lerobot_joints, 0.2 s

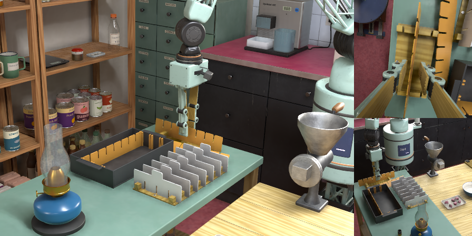R joints 38 38 122 0 20 -129, 533 -389 59, 0 0 -100, 100 2 0, 32. Torso joints 167. Camera 1943 627 747, -75 -56 -35, -61 79 3
{"j1.pos": 37.8, "j2.pos": 38.4, "j3.pos": 122.1, "j4.pos": 0.3, "j5.pos": 19.8, "j6.pos": -129.3, "grip.pos": 18, "t1.pos": 167.0}

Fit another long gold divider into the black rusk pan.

{"j1.pos": 37.8, "j2.pos": 38.4, "j3.pos": 122.1, "j4.pos": 0.3, "j5.pos": 19.8, "j6.pos": -129.3, "grip.pos": 0, "t1.pos": 167.0}
